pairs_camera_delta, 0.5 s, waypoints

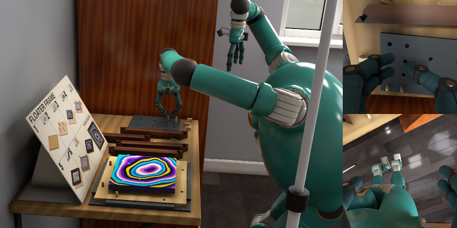R 253 -203 1799, -5 93 37, 40 -32 86, 113, tips 0 -65 145, 12 64 147, -12 65 146. L -11 -4 1811, 0 93 36, -100 -3 7, 14, tips 0 16 145, 12 -16 147, -12 -15 147. Base. Camera 736, 5 -93 -36

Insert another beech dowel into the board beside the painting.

R: position x=+0 y=+0 z=+0 grip=-1 thumb thumb_x=+0 thumb_y=+0 thumb_z=+0 index index_x=+0 index_y=-1 index_z=+0 middle middle_x=+0 middle_y=+0 middle_z=+0 | L: position x=+31 y=+3 z=+65 rotation rx=+0.2 ry=+0.5 rz=+3.0 grip=+1 thumb thumb_x=+0 thumb_y=+0 thumb_z=+0 index index_x=+0 index_y=+1 index_z=+1 middle middle_x=+0 middle_y=+0 middle_z=+0 | base forward=+0 left=+0 turn_left=+0.0
